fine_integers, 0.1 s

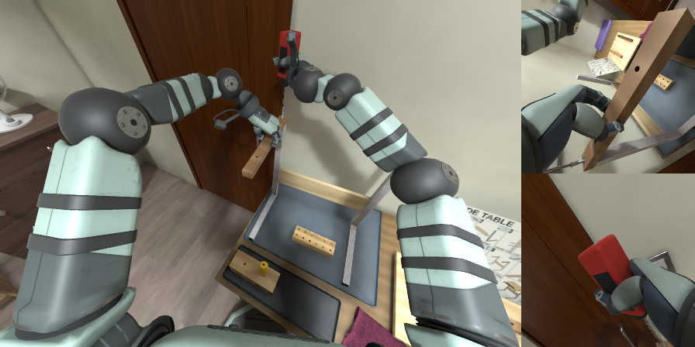R 730 14 666, 64 76 -11, 77 -64 4, 6, tips 17 28 100, 18 50 102, 4 43 101, -10 51 102. L 579 24 480, 28 -10 -95, 33 94 -1, 23, tips 12 -19 104, 19 -55 105, 4 -55 105, -8 -36 47. Base. Head 6 48. Camera 136 8 823, 66 6 -74, 10 -100 0
72996,1398,66565,-17966,-8823,-16444,618,1680,2787,10024,1805,5002,10210,440,4327,10091,-980,5071,10153,57945,2437,48045,4716,28009,-801,2307,1165,-1892,10419,1865,-5459,10517,364,-5459,10501,-836,-3576,4695,0,0,0,968,8346

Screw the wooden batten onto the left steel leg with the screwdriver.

72968,1395,66571,-17994,-8841,-16422,0,2138,6282,8024,1617,2869,9275,369,3929,9936,-942,4557,10005,57898,2432,48096,4717,28011,-798,785,1930,-6603,7607,1652,-2918,9307,380,-3033,9091,-834,-3579,4687,-13,2,0,968,8346
